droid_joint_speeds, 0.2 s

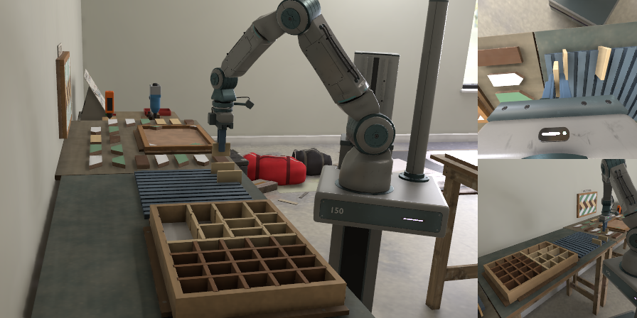R joints 75 31 -38 109 26 48 -64, -63 -459 91, 0 0 -100, 88 47 0, 8. Torso joints 487. Base. Camera 1538 -54 502, -94 -20 -26, -22 97 5

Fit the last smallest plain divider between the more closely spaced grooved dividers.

[-0.52, -0.26, -0.08, 0.20, -0.17, 0.01, 0.50, 1.00, 0.000, 0.000, 0.000, 0.00]
